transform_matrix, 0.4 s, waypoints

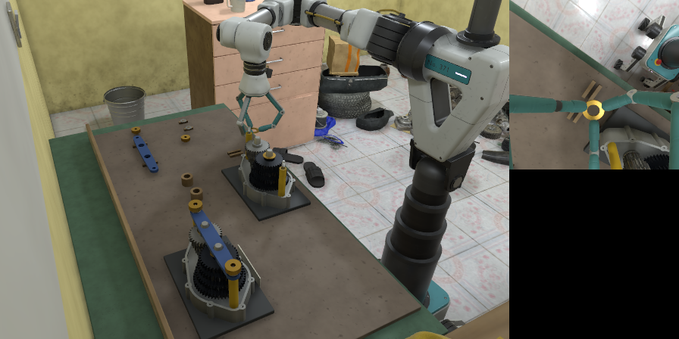R 349 -376 911, 0 0 -100, -2 100 0, 25, tips 0 -18 166, 17 9 167, -17 10 167. Base. Camera 912 560 1563, -42 -70 -57, -86 51 1
matrix: -1.000 -0.015 -0.002 0.349 -0.015 1.000 0.000 -0.376 0.002 0.000 -1.000 0.911; gripper: 0.025; thumb: 0.000 -0.018 0.166; index: 0.017 0.009 0.167; middle: -0.017 0.010 0.167
base: 0.000 0.000 0.000

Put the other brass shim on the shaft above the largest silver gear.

matrix: -0.965 -0.264 -0.002 0.373 -0.264 0.965 -0.003 -0.330 0.003 -0.002 -1.000 0.994; gripper: 0.010; thumb: 0.000 -0.009 0.162; index: 0.005 0.003 0.161; middle: -0.005 0.003 0.161
